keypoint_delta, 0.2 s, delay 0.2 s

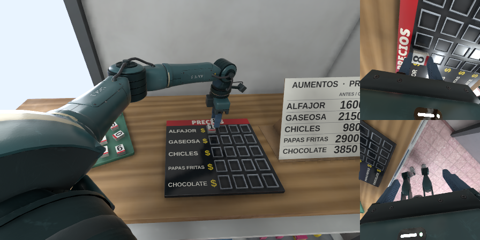R 335 235 113, 0 100 0, 76 0 -64, 110. L 140 443 523, 1 100 0, 6 0 -100, 37. Base. Head 40 40. Camera 509, 0 64 77, 100 0 0

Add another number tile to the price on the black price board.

R500500500 L532508500499501509503501489 B500500500
